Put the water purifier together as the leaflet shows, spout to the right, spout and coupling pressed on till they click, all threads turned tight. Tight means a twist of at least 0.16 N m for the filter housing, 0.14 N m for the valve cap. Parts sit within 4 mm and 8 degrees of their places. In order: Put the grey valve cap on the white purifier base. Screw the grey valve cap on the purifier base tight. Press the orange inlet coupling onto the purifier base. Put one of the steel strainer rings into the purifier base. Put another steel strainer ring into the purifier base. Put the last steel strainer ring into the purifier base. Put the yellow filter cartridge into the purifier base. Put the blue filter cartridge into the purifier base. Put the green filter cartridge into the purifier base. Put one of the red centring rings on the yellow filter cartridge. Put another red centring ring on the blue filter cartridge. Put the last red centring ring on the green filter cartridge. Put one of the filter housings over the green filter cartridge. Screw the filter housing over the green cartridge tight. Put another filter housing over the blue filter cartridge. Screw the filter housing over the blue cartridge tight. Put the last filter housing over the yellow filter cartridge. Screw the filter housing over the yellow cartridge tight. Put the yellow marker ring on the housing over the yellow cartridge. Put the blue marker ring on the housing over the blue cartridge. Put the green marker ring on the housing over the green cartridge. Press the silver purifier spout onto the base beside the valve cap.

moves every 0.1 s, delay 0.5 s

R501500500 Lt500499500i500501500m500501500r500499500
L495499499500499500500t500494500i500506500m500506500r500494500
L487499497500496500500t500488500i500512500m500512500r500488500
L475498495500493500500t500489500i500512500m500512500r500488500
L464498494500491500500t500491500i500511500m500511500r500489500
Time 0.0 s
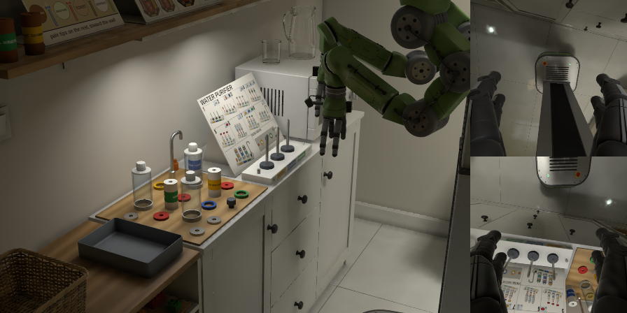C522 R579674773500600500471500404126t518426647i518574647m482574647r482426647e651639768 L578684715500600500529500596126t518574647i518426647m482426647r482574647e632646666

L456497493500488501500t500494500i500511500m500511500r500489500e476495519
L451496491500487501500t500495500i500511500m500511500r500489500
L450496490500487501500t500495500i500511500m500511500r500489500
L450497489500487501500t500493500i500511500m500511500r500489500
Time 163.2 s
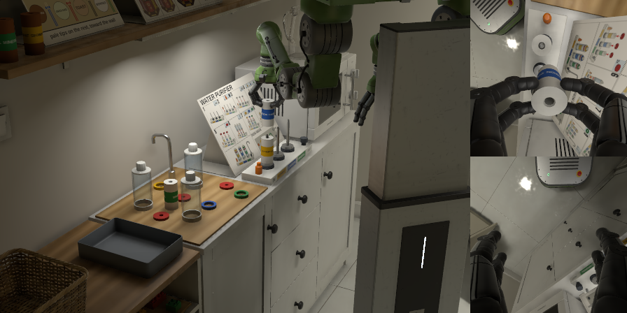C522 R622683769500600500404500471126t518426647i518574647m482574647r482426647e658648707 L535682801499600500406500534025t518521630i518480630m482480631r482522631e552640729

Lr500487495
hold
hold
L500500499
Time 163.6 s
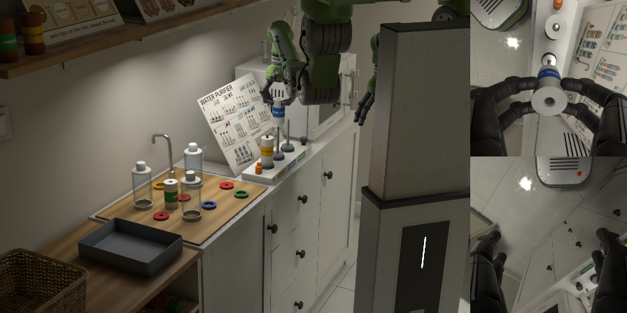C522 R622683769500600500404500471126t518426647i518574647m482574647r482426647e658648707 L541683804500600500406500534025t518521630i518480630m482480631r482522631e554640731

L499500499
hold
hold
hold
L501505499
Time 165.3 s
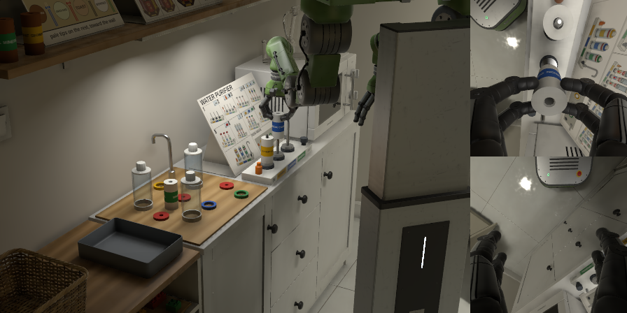C522 R622683769500600500404500471126t518426647i518574647m482574647r482426647e658648707 L540700804500600500406500534025t518521630i518480631m482480631r482522631e554649729

L500501499t500493496i500512495m500514492r500486494
Lt500494496i500510496m500512493r500488495
Lt500494497m500512494
Lt500495497i500507497m500509495r500490496
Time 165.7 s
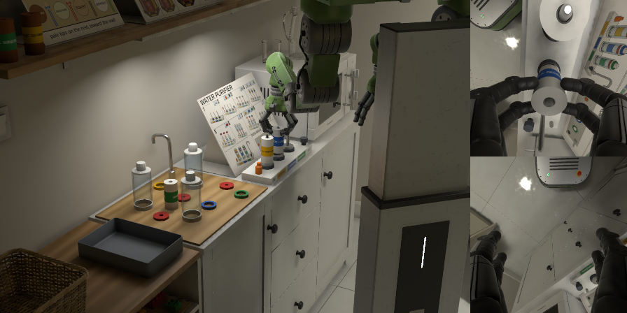C522 R622683769500600500404500471126t518426647i518574647m482574647r482426647e658648707 L540711804500600500406500534025t518521630i518480631m482480631r482522631e555652728

Lt500498499i500503499m500503499r500497499
Lt500501500i500499500m500499500r500501500
Lt500502500
Lt500503500i500498500m500498500r500502500
Lt500503500i500497500m500497500r500503500
Lt500505500i500492500m500493500r500506500
Li500493500
Li500496500r500502500
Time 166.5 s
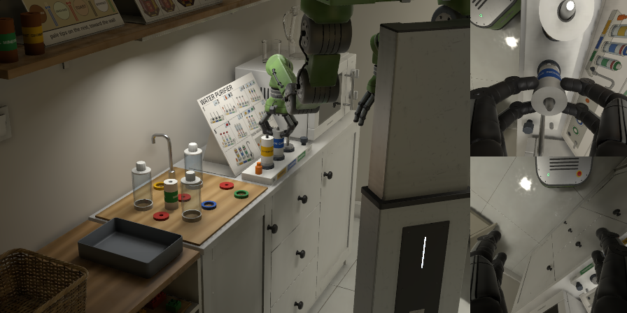C522 R622683769500600500404500471126t518426647i518574647m482574647r482426647e658648707 L540711804500600501406500534026t518522630i518480631m482479631r482523631e555653728

hold
Lm500500499r500499499
hold
L500498499
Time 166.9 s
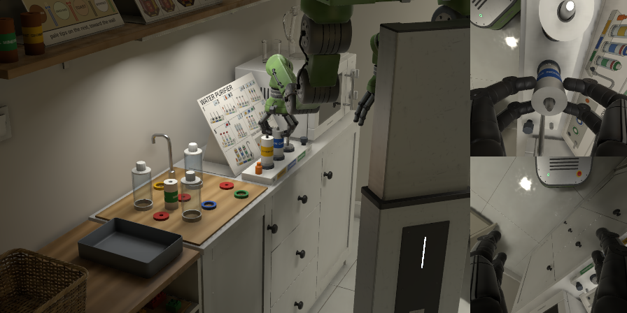C522 R622683769500600500404500471126t518426647i518574647m482574647r482426647e658648707 L540711804500600501406500534036t518526630i518475631m482475631r482527631e555653728

L500490499
L500482497
L495478491500498500500
L489480482499495500500
L480484470499492500500
L473488461499489500500
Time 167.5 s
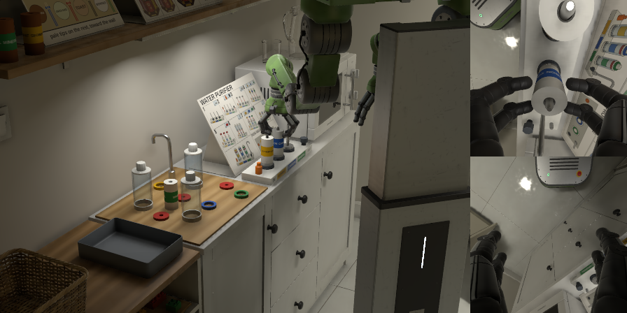C522 R622683769500600500404500471126t518426647i518574647m482574647r482426647e658648707 L540710804500600501406500534040t518528630i518472631m482472630r482528630e555652728

L467492458499486500500
L463496458499485500500
L461501460499485500500
L460503462499484500500
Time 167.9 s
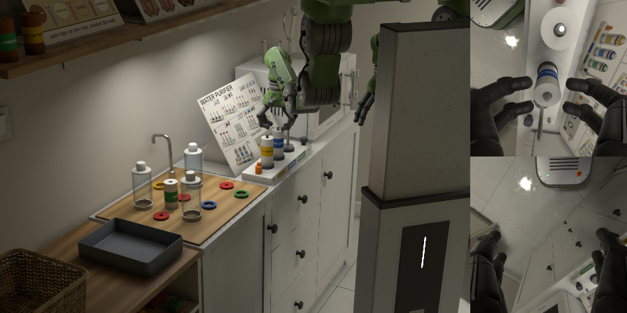C522 R622683769500600500404500471126t518426647i518574647m482574647r482426647e658648707 L536702797500600501404499528040t518528630i518472631m482472630r482528630e553653722

L459504463499483500500
L459505462499483500500
L460505461499484500500
L460504462499484500500
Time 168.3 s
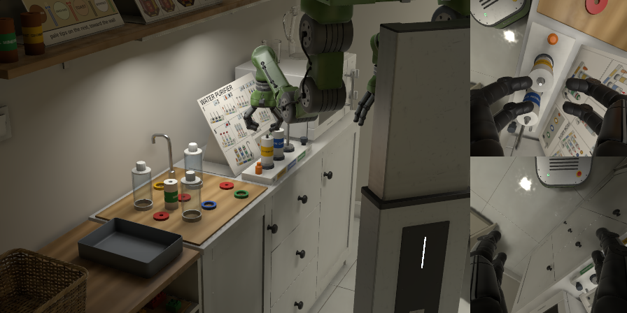C522 R622683769500600500404500471126t518426647i518574647m482574647r482426647e658648707 L521700779500600501400500507040t518528630i518472631m482472630r482528630e550656710

L460505461499484501500
L461505462499484501500
L461505462499484501500
L461505463499484501500
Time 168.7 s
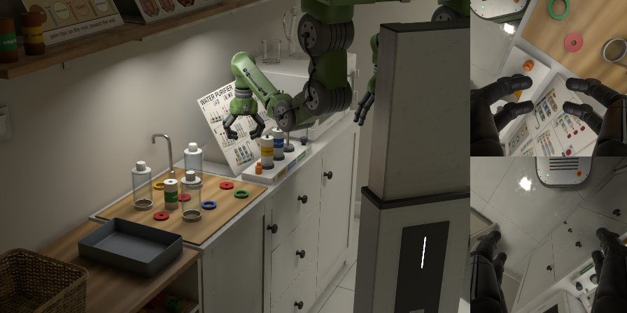C522 R622683769500600500404500471126t518426647i518574647m482574647r482426647e658648707 L503702763501600501402501482040t518528630i518472631m482472630r482528630e547658702

L460505463500484501500
L461505462500484500500
L460505462499483500500
L461505463499484501500
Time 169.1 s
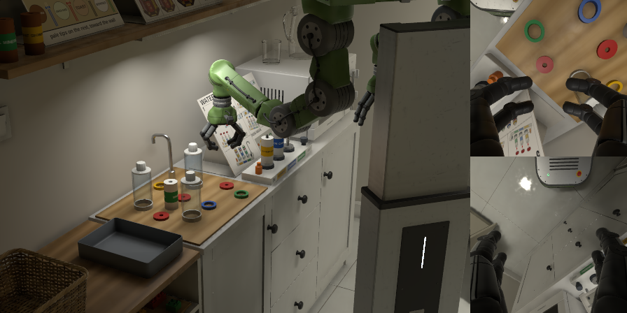C522 R622683769500600500404500471126t518426647i518574647m482574647r482426647e658648707 L489704749501600501407501462040t518528630i518472631m482472630r482528630e542659697

L463504464500485501500
L466504467500486501500
L474503475499489501500
L483501483499493501500
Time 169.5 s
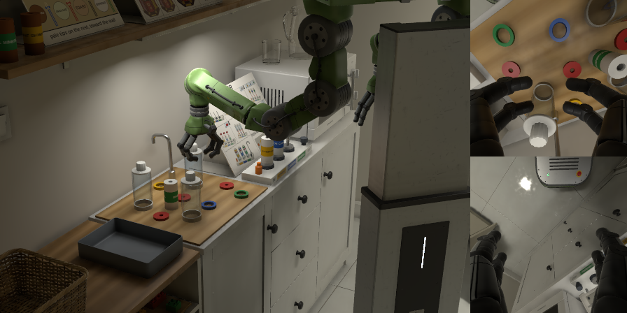C522 R622683769500600500404500471126t518426647i518574647m482574647r482426647e658648707 L469707730501600500421501438040t518528630i518472631m482472630r482528630e535659693

L493500491500496501500
hold
hold
hold
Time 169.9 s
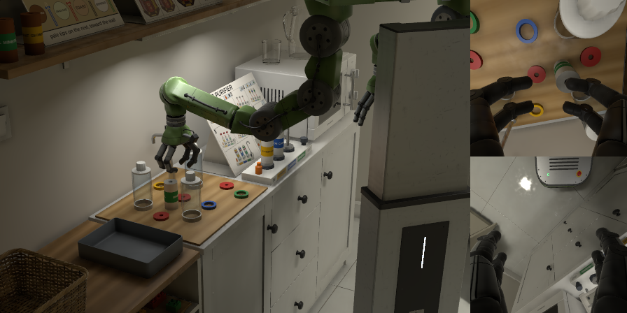C522 R622683769500600500404500471126t518426647i518574647m482574647r482426647e658648707 L456709717501600500434501425040t518528630i518472631m482472630r482528630e526658691

hold
hold
hold
hold
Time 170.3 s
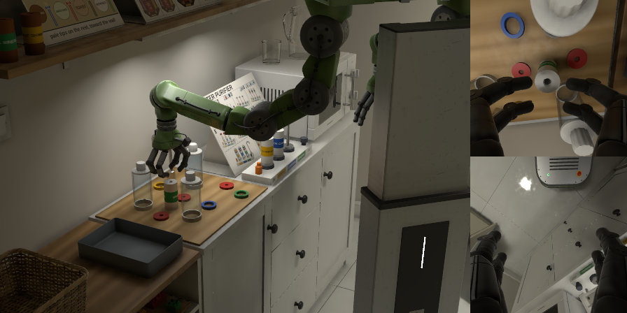C522 R622683769500600500404500471126t518426647i518574647m482574647r482426647e658648707 L453709714500600500438501421040t518528630i518472631m482472630r482528630e525658690

L502498500
hold
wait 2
L501507499
L501516499
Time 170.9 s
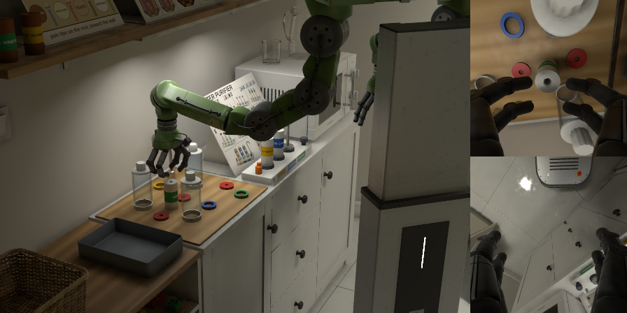C522 R622683769500600500404500471126t518426647i518574647m482574647r482426647e658648707 L453709714500600500438500422040t518528630i518472631m482472630r482528630e525658690

L502521499
L502521499t500497500i500503499m500503500r500498500
L501519500t500495500i500505499m500505500r500495500
L501515500i500505500
L502508499t500497500i500505500m500505500r500495500
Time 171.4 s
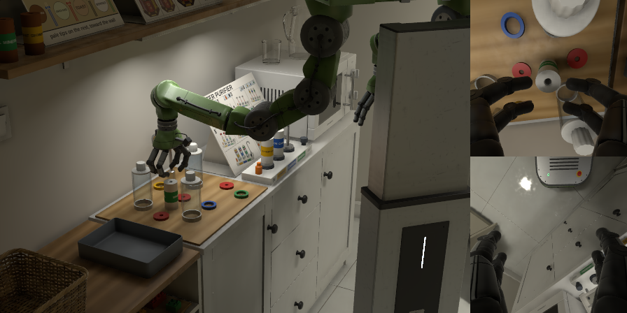C522 R622683769500600500404500471126t518426647i518574647m482574647r482426647e658648707 L453711714500600500438500422040t518528630i518472631m482472630r482528630e525659690

Li500504500m500505500r500495500
L501499499t500498500i500505500m500505500r500495500
Lt500497500i500500501m500505500r500500501
Lt500496500i500499500m500499500r500501500
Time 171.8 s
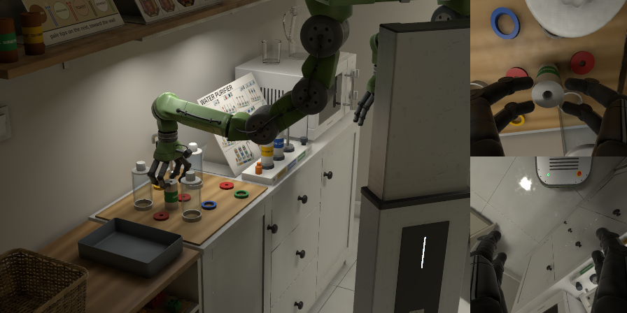C522 R622683769500600500404500471126t518426647i518574647m482574647r482426647e658648707 L453721714501600500438500422032t518524630i518476630m482476630r482524630e526661690

L501498499t500499499i500503498m500503498r500496498
L501493499t500496497i500510495m500509495r500490495
L501485500t500494496i500515493m500515493r500486494
L501482500i500514494
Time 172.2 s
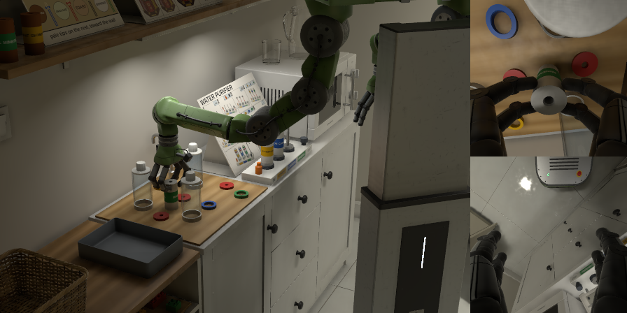C522 R622683769500600500404500471126t518426647i518574647m482574647r482426647e658648707 L453722714500600500438500422027t518522630i518479631m482480631r482521631e526661690

L501484499t500492497r500486494
L501490499t500491495i500515493m500515492r500484492
hold
Lt500491495
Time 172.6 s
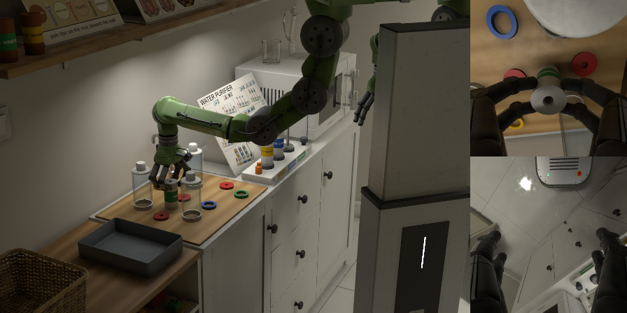C522 R622683769500600500404500471126t518426647i518574647m482574647r482426647e658648707 L453719714500600500438500422026t518522630i518479630m482480630r482521630e526661690

hold
L502498501
L509495506500501500500
L516492513500502500500
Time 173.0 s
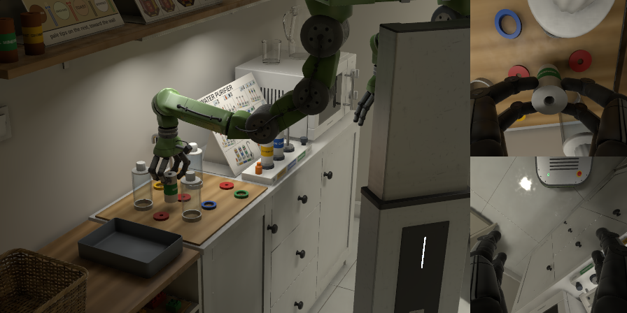C522 R622683769500600500404500471126t518426647i518574647m482574647r482426647e658648707 L453715714500600500438500422026t518522630i518480630m482481631r482521631e526660690

L526489523500503500500
L533485531500504500500
L536483536500505500500
L537483538500506500500
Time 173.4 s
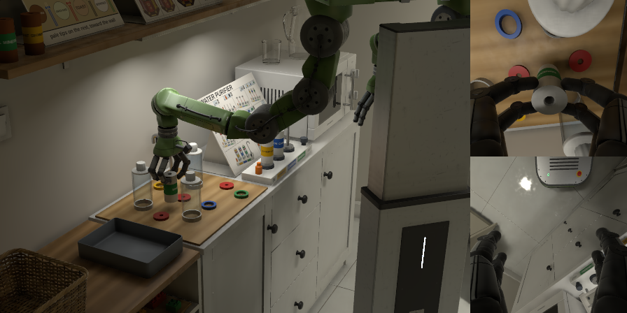C522 R622683769500600500404500471126t518426647i518574647m482574647r482426647e658648707 L453715715500600500438500422026t518522630i518480630m482481631r482521631e527660690

L537483539500506499500
L537483539500505499500
L537483539500505499500
L536483539501506499500e509491514
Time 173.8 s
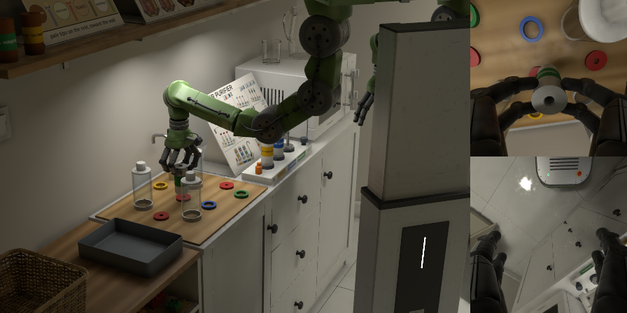C522 R622683769500600500404500471126t518426647i518574647m482574647r482426647e658648707 L464710726500600500434500425026t518522630i518480630m482481631r482521631e534661693

L535483540501506499500e507490515
Re500501500 L535483540500506499500e506489518
L535483540500506500500
L535483540501506500500
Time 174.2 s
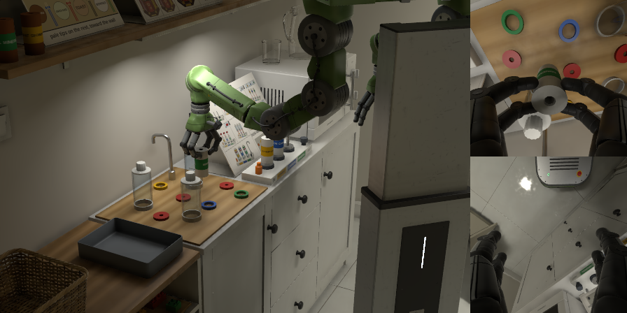C522 R622683769500600500404500471126t518426647i518574647m482574647r482426647e658648707 L481702745499600499427499431026t518522630i518480630m482481631r482521631e539659698

L536483540501506499500
L535483540501506499500
L535484539500505500500
L536485539500505500500
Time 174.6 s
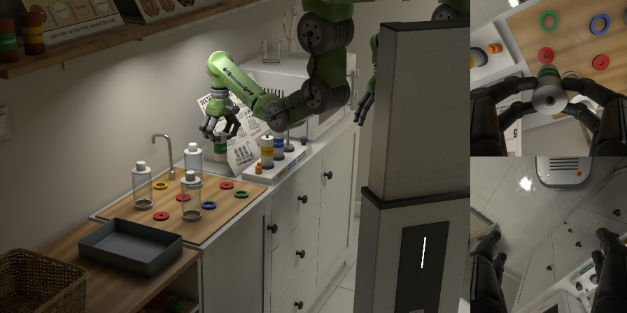C522 R622683769500600500404500471126t518426647i518574647m482574647r482426647e658648707 L496695763499600499421499438026t518522630i518480630m482481631r482521631e542655706

L537486539501506499500
L537488539501506499500
L537490539501506500500
L538492539501506500500
